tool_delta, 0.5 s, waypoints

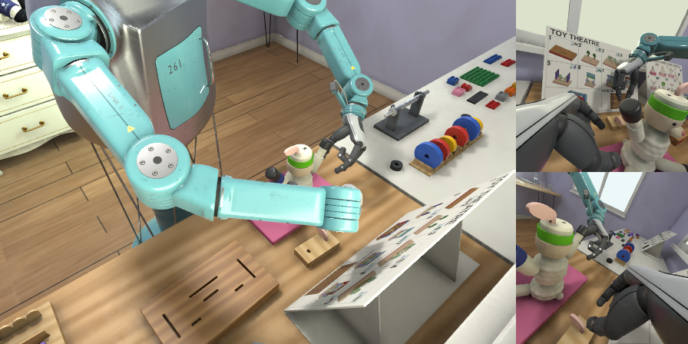R 147 605 504, -18 95 25, 72 -5 69, 11, tips 15 28 124, 15 65 126, 7 44 74. L 174 608 682, -69 57 -45, -55 0 84, 27, tips 15 -18 124, 15 -76 125, 7 -43 74. Base. Camera 1460, -1 68 73, 100 2 0

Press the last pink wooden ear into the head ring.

R478497527492513527501t500500500i500500500m500499499 L500500500500500500499t500500500m500500500
